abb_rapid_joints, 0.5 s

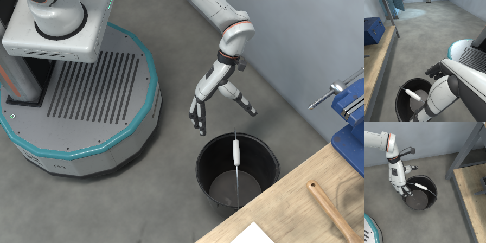R joints 7 45 96 159 -65 32, 615 -226 507, 42 -37 -83, -89 -33 -30, 136, tips 21 -16 175, 30 149 177, 6 149 178, -18 150 173, -40 147 146. Torso joints 235. Camera 702 -954 1862, -14 46 -88, 98 16 -8
MoveAbsJ [6.9,44.8,96.1,158.8,-65.1,31.8], vmax, fine, tool0;
g_MoveTo 136.3;
Set_thumb [21.0,-15.9,175.0];
Set_index [29.9,148.5,177.0];
Set_middle [5.7,149.0,177.7];
Set_ring [-17.7,150.2,172.9];
Set_little [-39.8,147.1,145.8];
Set_torso [235.4];

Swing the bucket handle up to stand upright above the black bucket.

Stop;
